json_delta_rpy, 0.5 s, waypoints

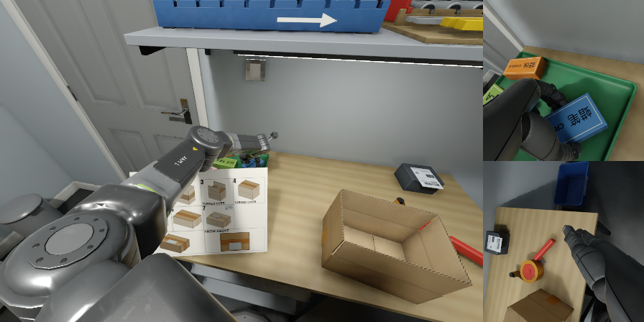R 481 -528 323, 42 82 -38, 42 -55 -72, 30, tips 55 104 74, 27 144 97, 4 153 102, -18 145 97, -40 122 85. L 637 406 23, 17 -13 -98, -24 -97 8, 53, tips 15 -13 124, 24 -80 125, 6 -80 125, -10 -40 66, -21 -39 59. Base. Head 37 42. Camera 60 48 660, 59 44 -67, 60 -80 0

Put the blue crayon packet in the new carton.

{"right": {"position": {"x": 0.1, "y": 0.1, "z": 0.0}, "thumb": {"thumb_x": 0.4, "thumb_y": 0.4, "thumb_z": -0.2}, "index": {"index_x": 0.0, "index_y": 0.0, "index_z": 0.1}, "ring": {"ring_x": 0.1, "ring_y": -0.7, "ring_z": 0.3}, "little": {"little_x": 0.0, "little_y": -0.7, "little_z": 0.7}}, "left": {"position": {"x": 0.1, "y": 0.0, "z": -0.4}, "rotation": {"roll": -0.1, "pitch": 0.0, "yaw": 0.0}, "grip": 0.37, "thumb": {"thumb_x": 1.0, "thumb_y": -19.1, "thumb_z": -3.2}, "index": {"index_x": -0.9, "index_y": 10.2, "index_z": -1.3}, "middle": {"middle_x": 0.1, "middle_y": 9.1, "middle_z": -1.2}, "ring": {"ring_x": 0.1, "ring_y": 0.1, "ring_z": -5.8}, "little": {"little_x": 1.0, "little_y": -1.0, "little_z": -4.7}}, "base": {"forward": 0.1, "left": 0.1, "turn_left": 0.0}, "head": {"pan": -0.1, "tilt": 0.0}}
